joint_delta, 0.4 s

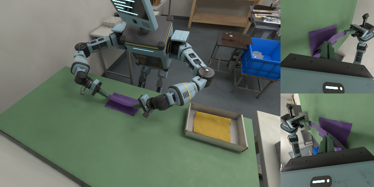R joints 118 44 -94 85 141 -53 5, 582 -104 79, -1 84 -54, 26 -52 -81, 3. L joints 117 45 -91 85 138 -53 7, 586 114 76, 1 -83 -55, -23 -54 81, 2. Torso joints 333. Base. Camera 1030 388 751, -60 -31 -73, -41 91 -5

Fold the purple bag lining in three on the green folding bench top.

R445539573553511519360503 L446541571559514522362503
